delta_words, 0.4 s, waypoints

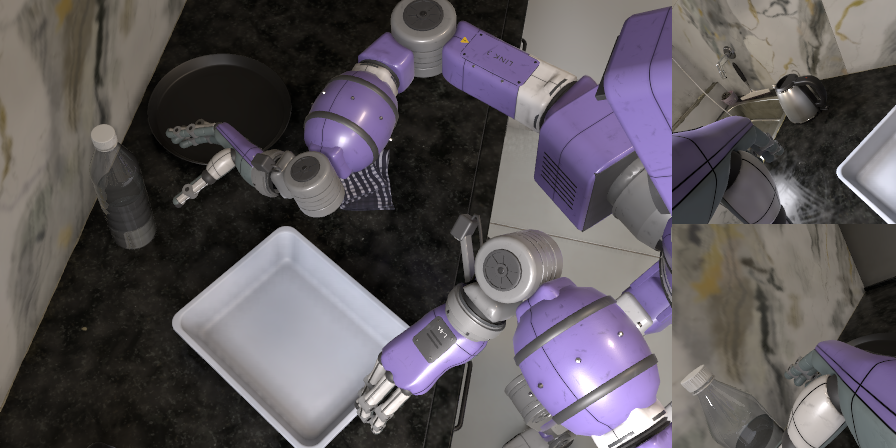R -211 1082 779, -90 41 -14, -15 0 99, 96, tips 15 -12 123, 21 106 124, 4 106 125, -13 107 122. L 98 985 409, 0 100 0, 85 0 53, 96, tips 15 12 123, 21 -106 124, 4 -106 125, -13 -107 122. Camera 1259, 1 85 53, 100 -2 0

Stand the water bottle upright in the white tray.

R left 46 down 21 away 4 tipaway 0 close 4t500505501i500495501m500494500r500494500 L right 0
